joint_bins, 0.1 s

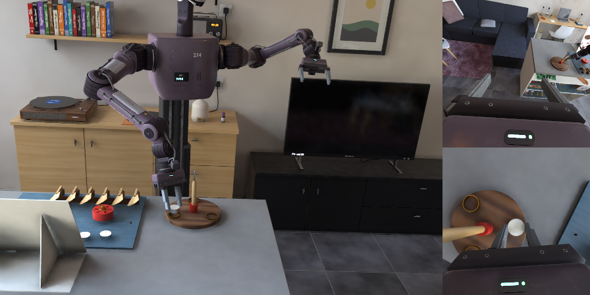R joints 78 40 -105 83 -43 -19 -64, 602 -179 58, 41 10 -91, 22 -97 0, 37. L joints 104 139 -72 109 -76 41 -122, 274 552 420, 79 -30 -53, -32 -95 5, 110. Torso joints 891. Base. Camera 2029 -567 855, -87 34 -36, 34 94 5

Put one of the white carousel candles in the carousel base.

127 128 128 127 129 128 127 72 128 128 128 128 128 128 128 255 128 128 128 128
